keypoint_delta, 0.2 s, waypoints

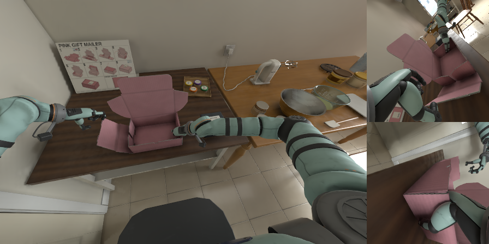R -9 557 355, -4 86 51, -100 0 -9, 8, tips 13 27 104, 17 47 105, 4 48 105. L -351 424 308, 7 99 14, -77 15 -62, 29, tips 13 -11 90, 13 -68 91, 5 -37 62. Base. Head -11 43. Camera 580, 2 79 61, 100 -3 0

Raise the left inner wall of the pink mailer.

R499500500491499500507499501t499505499i501498499m500498499 L498501501504500502497501497t500500500i500500500m500500499 B500500500 E500500
